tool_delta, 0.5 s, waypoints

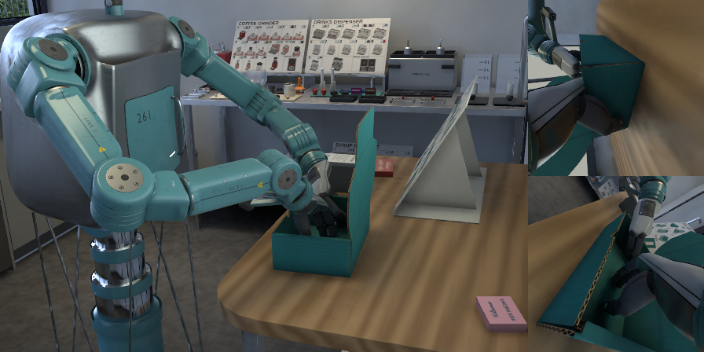R 91 520 1116, 24 97 -10, 48 -2 88, 40, tips 15 20 124, 21 75 125, 4 74 125. L 162 514 1251, 69 69 -22, 29 1 96, 6, tips 11 -35 123, 20 -55 123, 5 -58 123. Base. Camera 539, -1 31 95, 100 5 0

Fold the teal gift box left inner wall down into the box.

R504496513502501499497t501501499i501497500m500500500 L501501503500500500502t500501500i500498500m500498500 B500500500
